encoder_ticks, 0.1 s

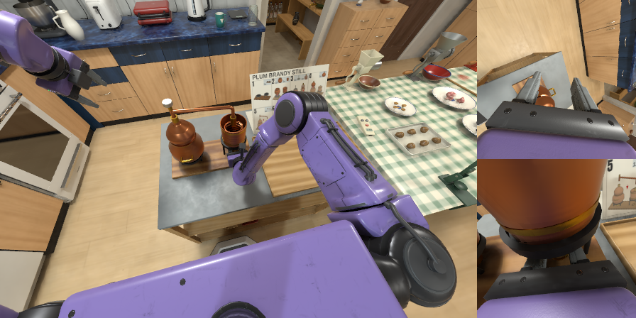R joints 103 -4 20 101 -9 85 136, 583 -105 814, 94 0 -34, 0 -100 0, 39. L joints 151 40 33 91 97 66 76, 622 299 1156, 52 2 -86, 76 -47 45, 60. Torso joints 747. Base. Camera 118 -16 1448, 52 -12 -84, -23 -97 0
3222,1998,2273,3196,1942,3011,3597,39,3768,2504,2423,3088,3154,2804,2911,60,747,0,0,2048

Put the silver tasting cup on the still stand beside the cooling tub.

3204,1999,2271,3172,1938,3001,3598,0,3769,2504,2423,3089,3154,2804,2911,60,747,0,0,2048
